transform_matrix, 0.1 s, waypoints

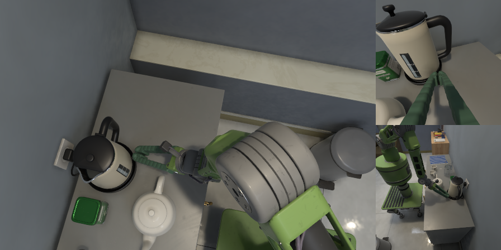R 632 -357 877, 71 -9 -70, -13 -99 0, 0. Camera 441 -187 1900, 5 -28 -96, -98 -20 1
matrix: 0.694 -0.134 0.707 0.632 -0.095 -0.991 -0.094 -0.357 0.714 -0.002 -0.700 0.877; gripper: 0.000

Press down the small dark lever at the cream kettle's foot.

matrix: 0.686 -0.130 0.716 0.597 -0.091 -0.991 -0.093 -0.364 0.722 -0.001 -0.692 0.925; gripper: 0.040
